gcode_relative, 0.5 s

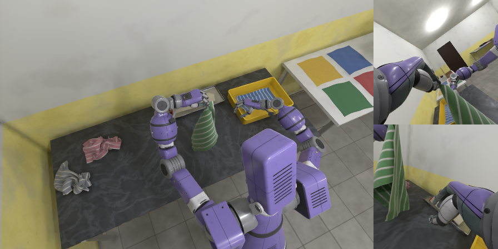R 536 -235 262, 4 57 -82, 78 50 38, 32, tips 15 23 124, 21 70 126, 4 70 125, -12 71 122. L 513 20 530, -5 -67 -74, 6 74 -67, 0, tips 14 -48 123, 22 -53 126, 4 -46 125, -12 -47 121. Base. Camera 47 314 1308, 45 -19 -87, -39 -92 0

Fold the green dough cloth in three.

T1 G91 G1 X-2.4 Y0.6 Z-3.5 A0.2 B0.5 C0.6 S32.1
T2 G91 G1 X-2.8 Y0.0 Z-1.2 A0.0 B-0.1 C-1.8 S0.0
